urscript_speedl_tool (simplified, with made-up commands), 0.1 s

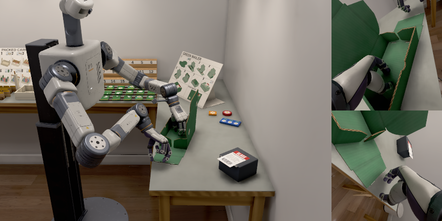R -37 757 1188, -7 93 -37, 100 7 -2, 38, tips 15 20 124, 24 73 125, 7 73 125, -10 40 67, -21 39 60. L 63 776 1479, 2 100 6, -55 -3 83, 30, tips 15 -24 124, 24 -68 125, 7 -70 125, -10 -40 66, -22 -39 60. Base. Camera 1594, 0 40 91, 100 0 0

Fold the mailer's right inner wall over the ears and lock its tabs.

right: speedl(in_tool([0.009, 0.020, 0.008, 0.00, 0.00, 0.00]), a=5)
right: rq_move(154)
right: set_thumb([0.000, 0.000, 0.000])
right: set_index([0.000, 0.000, 0.000])
right: set_middle([0.000, 0.000, 0.000])
right: set_ring([0.000, 0.000, 0.000])
right: set_little([0.000, 0.000, 0.000])
left: speedl(in_tool([0.000, 0.000, 0.000, 0.00, 0.00, 0.00]), a=5)
left: rq_move(139)
left: set_thumb([0.000, 0.000, 0.000])
left: set_index([0.000, 0.000, 0.000])
left: set_middle([0.000, 0.000, 0.000])
left: set_ring([0.000, 0.000, 0.000])
left: set_little([0.000, 0.000, 0.000])
set_base([0.000, 0.000, 0.00])
